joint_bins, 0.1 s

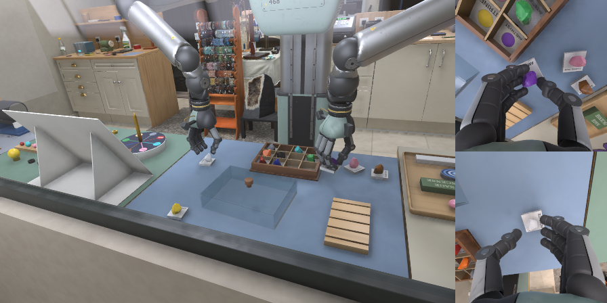R joints 84 46 -124 117 -56 -21 -106, 376 -236 861, 0 -1 -100, -13 -99 1, 32, tips 0 -25 145, 23 23 146, 0 24 146, -23 23 146. L joints 74 43 -111 117 -65 -24 111, 368 183 867, 0 -2 -100, -63 77 -1, 20, tips 0 18 145, 23 -12 146, 0 -20 148, -23 -11 145. Torso joints 857. Base. Camera 1168 245 1310, -80 -40 -45, -41 91 -9

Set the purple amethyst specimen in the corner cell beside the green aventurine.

128 128 128 128 128 128 128 64 128 128 128 128 128 128 128 128 128 128 128 128 129 122 127 128 128 128 98 11 128 128 128 128 128 128 128 128 128 128 128 128 128 128 128 128
